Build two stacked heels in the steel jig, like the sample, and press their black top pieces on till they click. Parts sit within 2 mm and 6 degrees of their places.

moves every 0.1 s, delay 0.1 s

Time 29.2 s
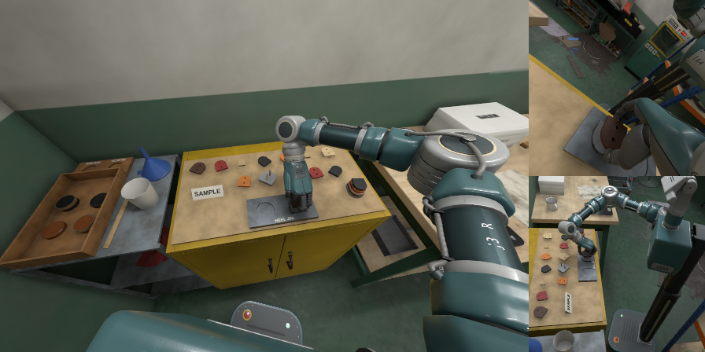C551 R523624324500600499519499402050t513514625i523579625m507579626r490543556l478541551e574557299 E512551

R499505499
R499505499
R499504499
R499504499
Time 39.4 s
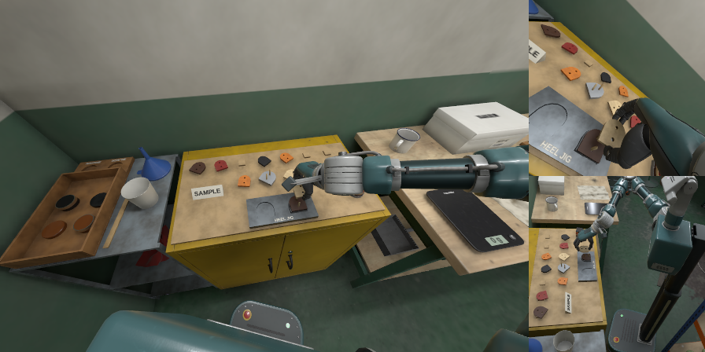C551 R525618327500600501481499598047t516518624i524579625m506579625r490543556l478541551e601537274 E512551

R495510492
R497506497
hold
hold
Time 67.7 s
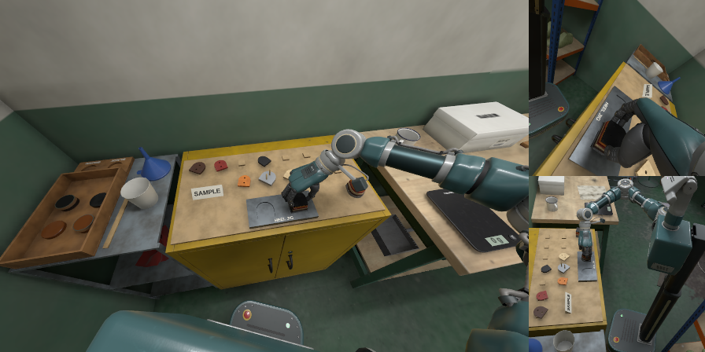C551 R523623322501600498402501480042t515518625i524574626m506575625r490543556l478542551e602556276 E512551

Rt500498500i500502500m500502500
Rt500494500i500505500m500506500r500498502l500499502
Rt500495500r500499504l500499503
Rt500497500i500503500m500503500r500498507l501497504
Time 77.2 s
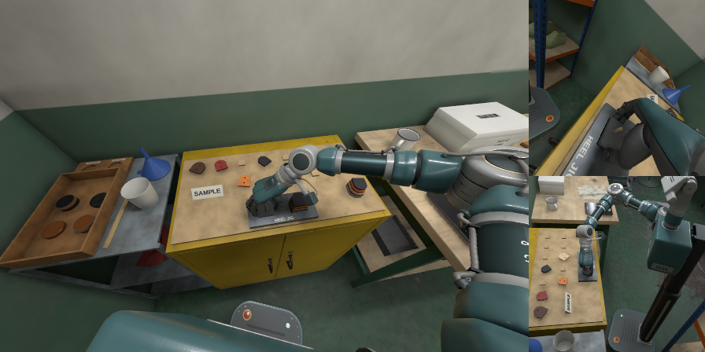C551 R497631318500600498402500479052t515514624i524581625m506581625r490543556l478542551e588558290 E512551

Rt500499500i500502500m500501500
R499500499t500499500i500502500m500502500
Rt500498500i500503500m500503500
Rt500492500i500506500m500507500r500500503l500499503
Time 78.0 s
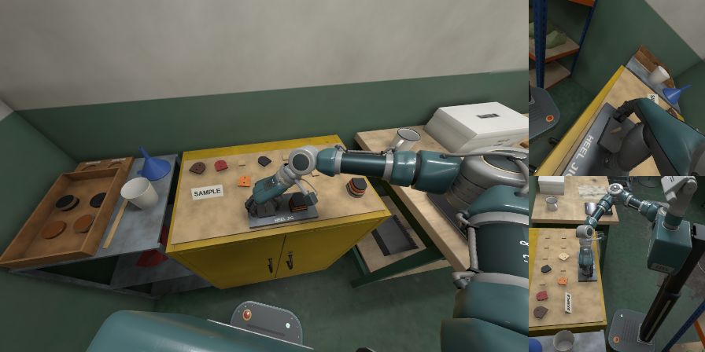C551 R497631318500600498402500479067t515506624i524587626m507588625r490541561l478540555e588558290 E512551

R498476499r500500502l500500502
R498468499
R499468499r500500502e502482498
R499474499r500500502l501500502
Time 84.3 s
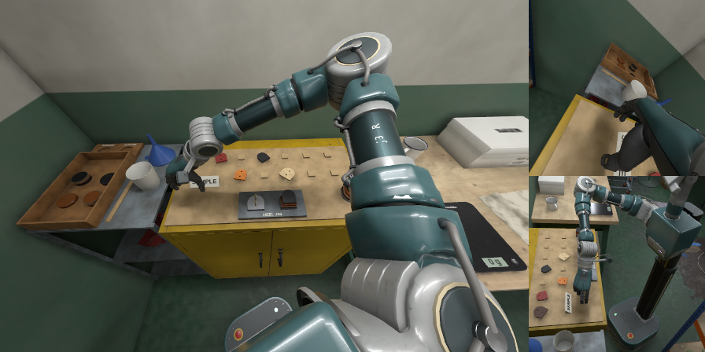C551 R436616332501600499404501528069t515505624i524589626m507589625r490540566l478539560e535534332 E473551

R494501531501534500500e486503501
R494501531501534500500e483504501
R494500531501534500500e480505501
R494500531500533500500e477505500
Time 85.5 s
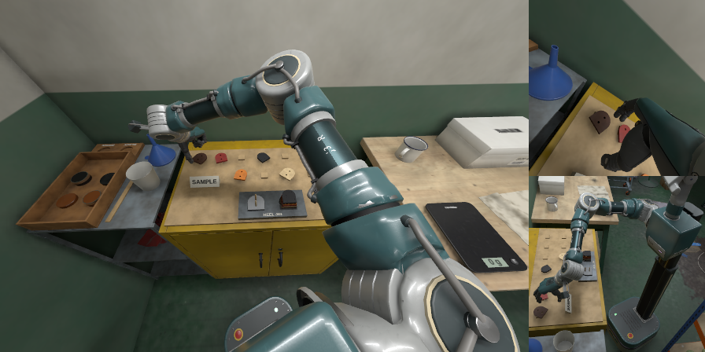C551 R430617371501600499510501599069t515505624i524589626m507589625r490540566l478539560e507540329 E473551

R496502522501525500500
R497506517501519500500
R498510512501513500500
R499512507501508500500
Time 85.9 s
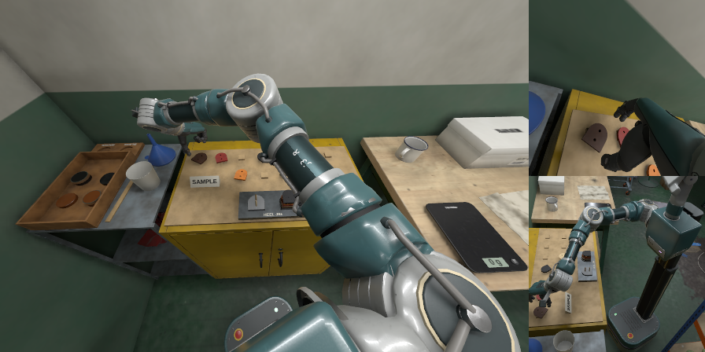C551 R428619381500600499542501591069t515505624i524589626m507589625r490540566l478539560e494547325 E473551

R500511503500505500500
R500507500
hold
R500500498
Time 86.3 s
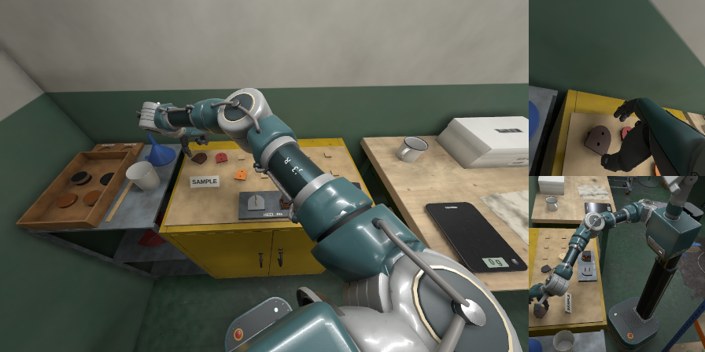C551 R428623382500600499548501588069t515505624i524589626m507589625r490540566l478539560e489553323 E473551

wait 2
R500499498
R499502498t500502500i500499500m500499500
R498508498t501508500i500496500m500496499r500500499l501500499
R497515498t500502500i500499500m500499500r501500500l501500500
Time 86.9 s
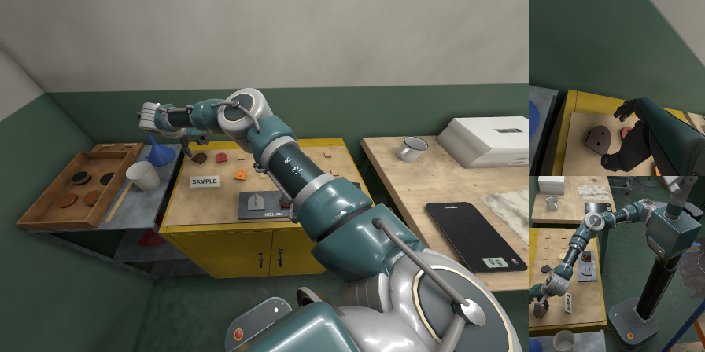C551 R428623382500600499547501588069t515505624i524589626m507589625r490540566l478539560e489553323 E473551

R497520499t501510500i500495500m500495500r500500499l500500499e492523495
R498521499t500498500i500499500m500499500r500500501l500500501e495525495
R500519498e497522496
R500514498501499500500i500502500m500501500e498517497
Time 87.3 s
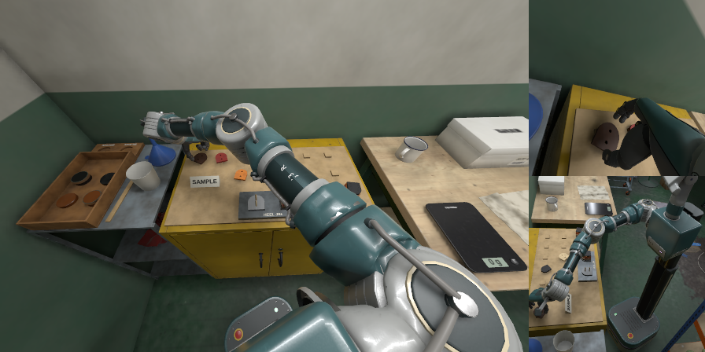C551 R427631382500600499547501588057t516513625i524584626m506585625r490540565l479539559e487560322 E473551

R500509498i500501500e497515498
R500505498t500506500i500494500m500494500
R501502498t500512500i500488500m500488500
R501501498m500488500
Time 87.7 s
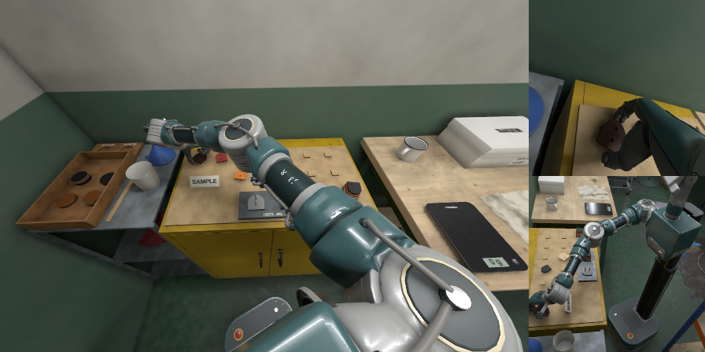C551 R427635382500600499547500588057t515511625i524583626m506583625r490540566l479539560e487565321 E473551

Rt500501500i500500499m499500500l500500499
Rt501512498i499497499m500497498r500500498l500500498
Rt501524495i499492498m500492497r500500497l501500497
Rt502529494i499487499m500488497
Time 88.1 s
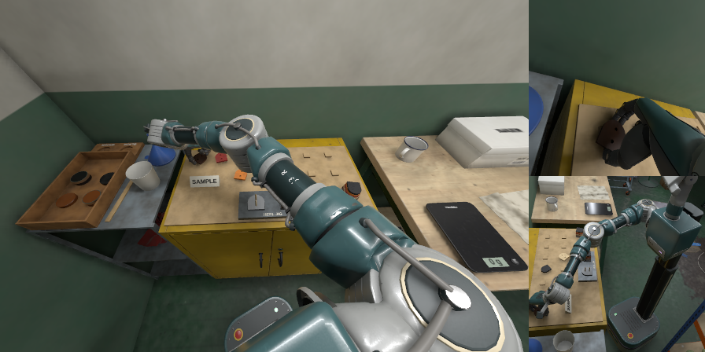C551 R427635382500600499547500588050t515514624i524579625m506579625r490540565l478539559e487565321 E473551

Rt502526494i499487498m500487497r500500497l501501497
Rt502528494i498483498m499484497r500500497
R501499498l500500498
Rr500500497l500500498
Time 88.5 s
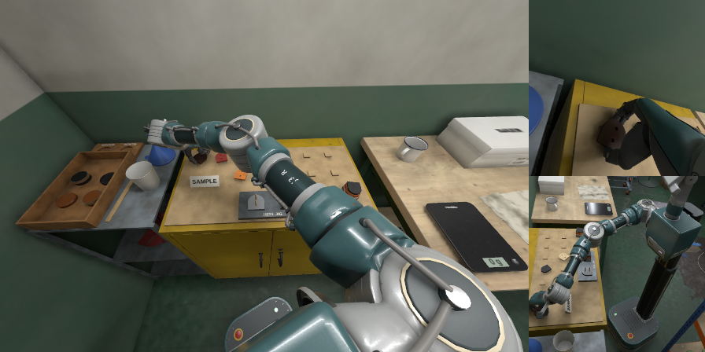C551 R427635382500600500547500588048t515515624i524578625m506578625r490540561l479540555e487565322 E473551

hold
Rt502529493i499485497r500501497l500501498
hold
R500498498r500501498l500501498
R500490498
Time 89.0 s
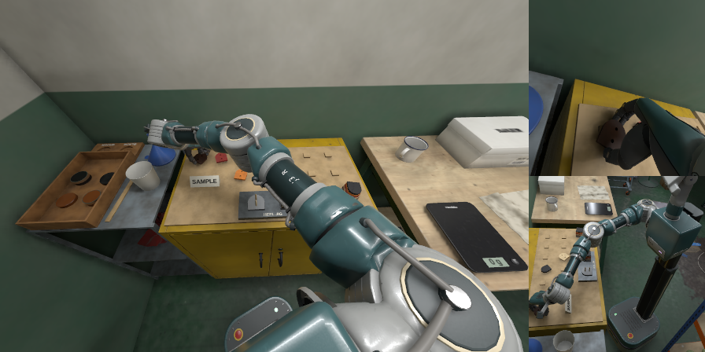C551 R427635382500600499547500588048t515515624i524578625m505578625r490541558l478541553e488565322 E473551

R501479498
R501468498r500501499l500501499
R502463497
R506468492500498500500
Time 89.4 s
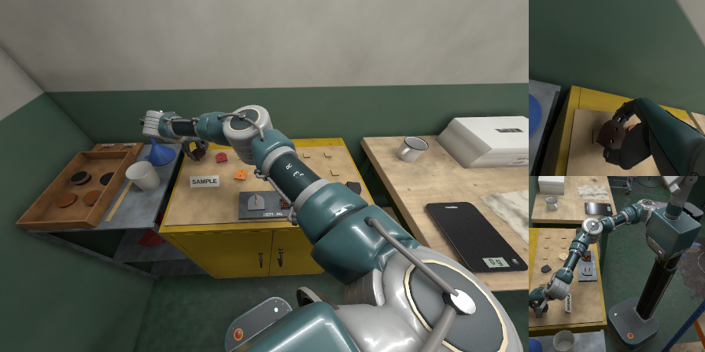C551 R428624382500600500547500588048t515515624i524578625m505578625r490542557l478542551e491559324 E473551

R513477486500497499500r499501499
R523485478500494500500
R532490470499491500500
R541494462499489500500
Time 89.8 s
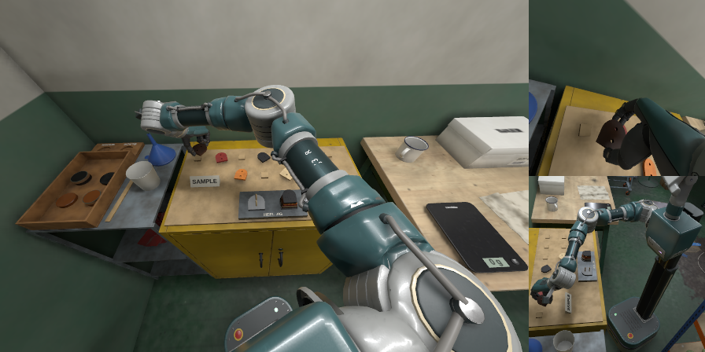C551 R437617374500600500539500592048t515515624i524578625m505578625r490542556l478542551e507552331 E473551

R545497457500488500500e558488512
R547500455500488499500e556489507
R546501455499488499500e554492503
R546501455499488499500e553496500
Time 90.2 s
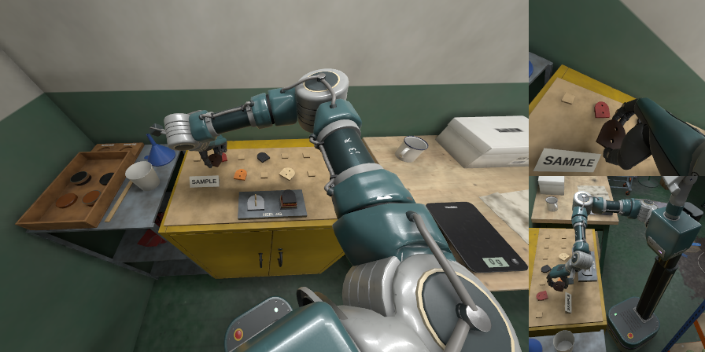C551 R455616357501600500523500597048t515515624i524578625m505578625r490542556l478542551e530547334 E473551

R547501455499487500500e552497496
R547501455499487499500e554499494
R546501456499488499500e552500491
R541501460499489499500e546501489
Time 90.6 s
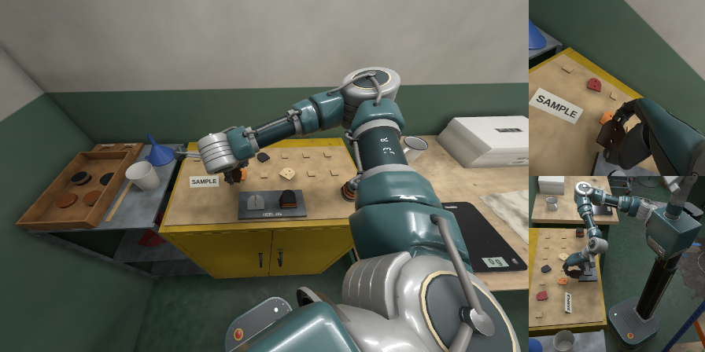C551 R472617341500600500507500600048t515515624i524578625m505578625r490542556l478542551e546547333 E473551

R535503465499490499500t501529493m501486496r500501500e539504488
R527505473499492500500e530504488
R519507480499495500500
R512509488500497500500
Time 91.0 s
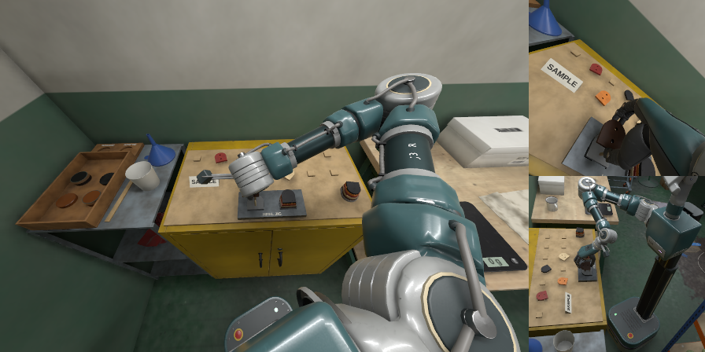C551 R486618328500600499494501600048t514515624i524578625m507578625r490543556l478542551e564547328 E473551

R506510493500498499500
R502507496
hold
R500500498
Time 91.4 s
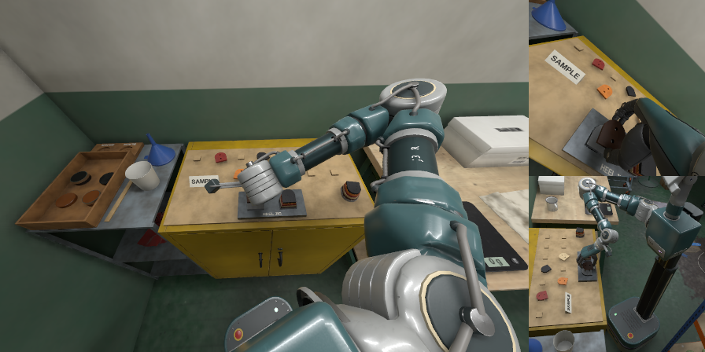C551 R488621326501600499492501600048t514515624i524578625m507578625r490543556l478542551e565549327 E473551

hold
R500500499
R499501499500501500500
R499503500500503500500
R499504500t503530493m499485496
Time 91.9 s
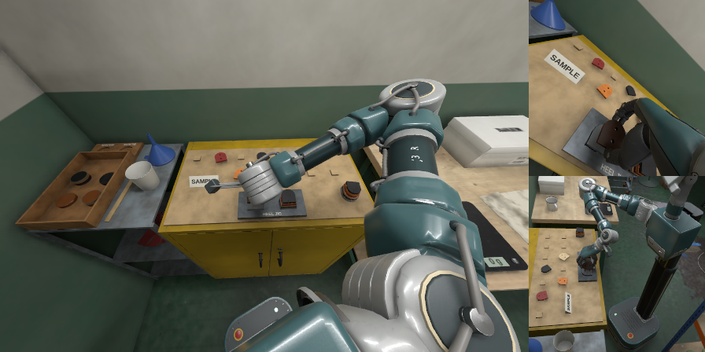C551 R488621326501600499494501600048t514515624i524578625m507578625r490543556l478542551e565550328 E473551

R499505499
R499505498
R499505499501500500500
R500505499
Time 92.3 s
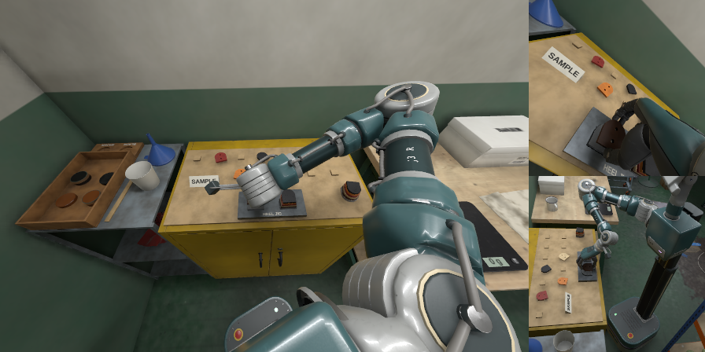C551 R488623326501600499495501600048t515515624i524578625m506578625r490543556l478542551e564551328 E473551

R500505499
R499505499
R499505499
R500505498
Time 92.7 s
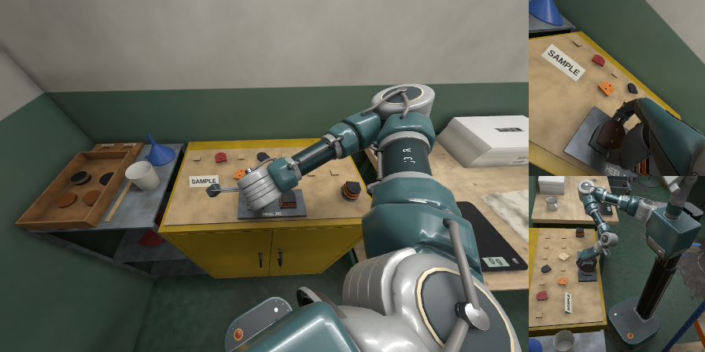C551 R488626327501600500495500600048t515515624i524578625m506578625r490543556l478542551e563552328 E473551

R500504498
R499504498
R499505499
R499505499
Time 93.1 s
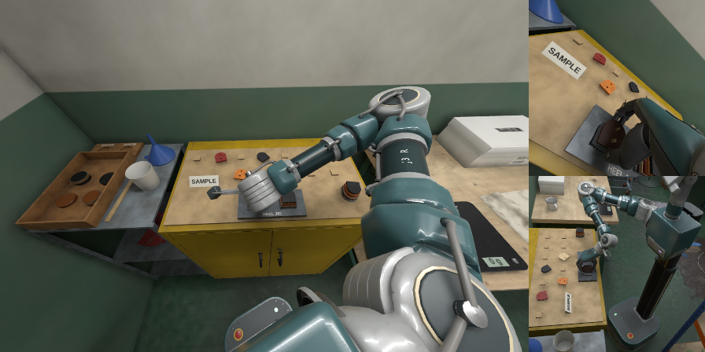C551 R488628326501600500495500600048t515515624i524578625m506578625r490543556l478542551e563553328 E473551

R500505498
R500505498
R500505499t503524495i498488498m500488496
R499504499t501509499i499496500m500495499
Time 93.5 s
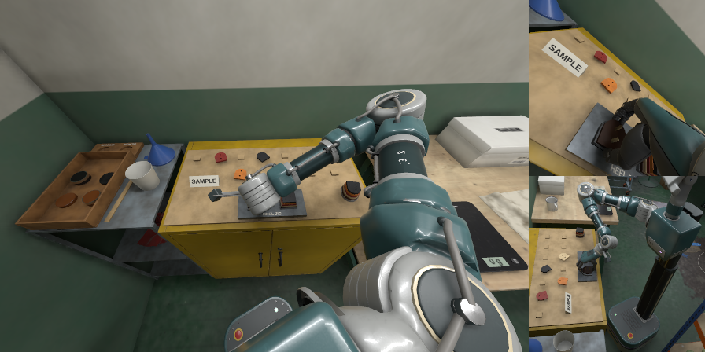C551 R488630326501600500495500600048t515515624i524578625m506578625r490543556l478542551e563555329 E473551

Rt500499500i500501500m500501500
Rt499499500
R500500499t499499500i500502500m500502500
Rt500499500i500502500m500502500
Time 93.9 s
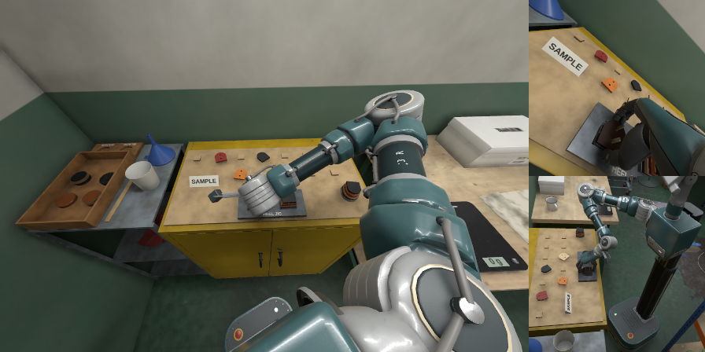C551 R488631326501600500495500600052t515512625i524580625m506580625r490543556l478542551e562555329 E473551

Rt500495500i500505500m500505500r500500501l500500501
Rt500494500i500506500m500506500r500498503l501498503
Rt500496500i500504500m500504500r500497504l501497504
R499500498t500499500r500498507l500499504
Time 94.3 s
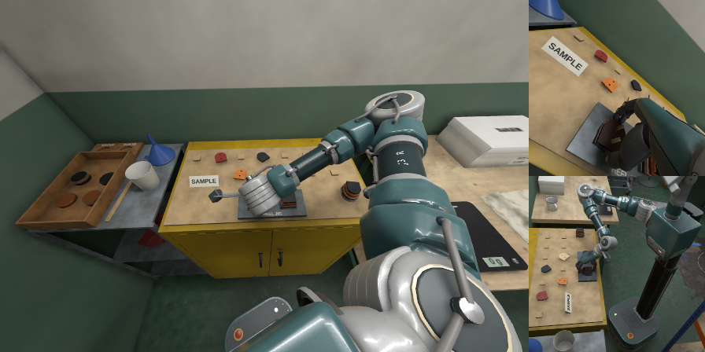C551 R488631326501600500495500600062t515508625i524585625m506585625r490542558l478541553e563555329 E473551

Rl500499502
Rr500500504l500500502
R499500499r500500502
Rr500500502l501500502
hold
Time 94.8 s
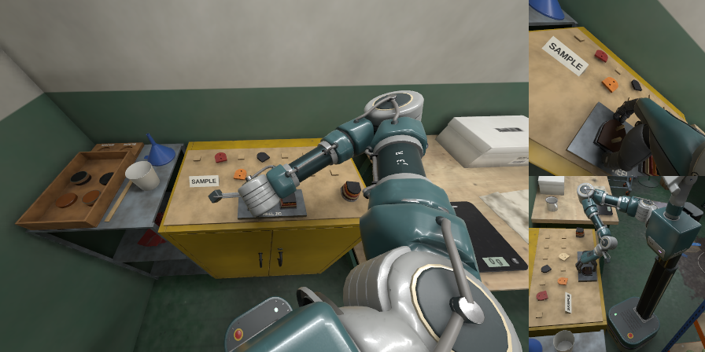C551 R488631326501600500495500600063t515508625i524585625m506586625r490540565l478540557e562556329 E473551

R499495499l500500502e501494499
R499488498l500500502
R500479498
R501472499
R503471502500498499500t500499500i500502500m500502500
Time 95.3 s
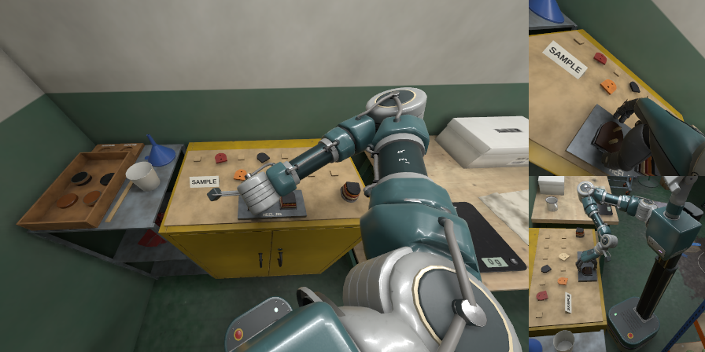C551 R488628326501600500495500600063t515508625i524585625m506586625r490540566l478539559e563553329 E473551

R505478506500495499500
R511486512500489500500
R520491520500483500500
R527494527500478500500
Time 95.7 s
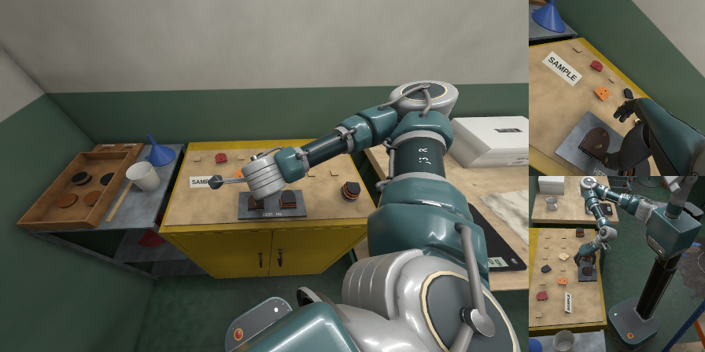C551 R491618329502600500487501599065t515507625i524587625m506587625r490540566l478540560e572549324 E473551

R531497532499474500500
R532499535499472500500
R532500536500471501500
R530500534501473501500
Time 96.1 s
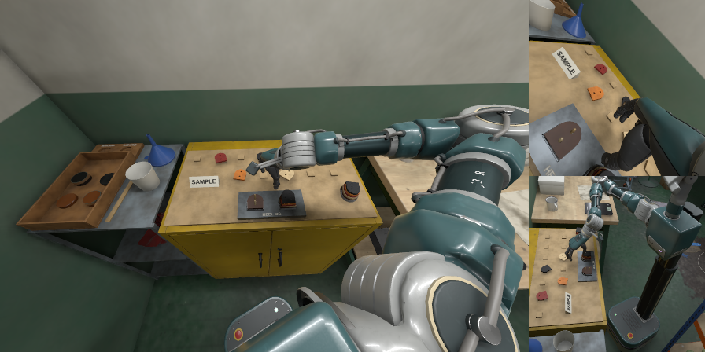C551 R502617342502600498454502589065t515507625i524587625m506587625r490540566l478540560e593552307 E473551

R527501530501476501500
R522503524501480500500
R516506518501485500500
R511509511501490500500
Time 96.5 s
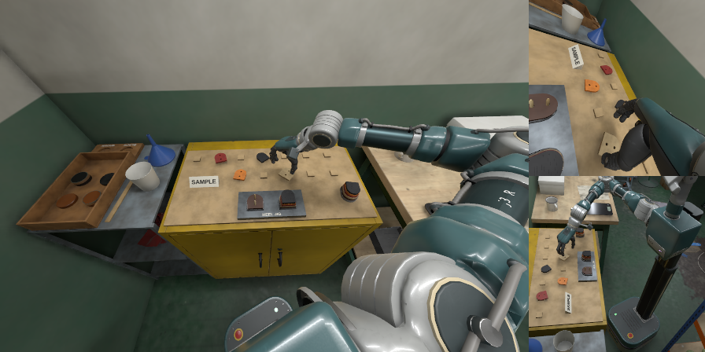C551 R513618356500600499427501568066t515507625i524587625m506587625r490540566l478540560e601555298 E473551

R506512505501494500500
R503511501500497500500
hold
hold
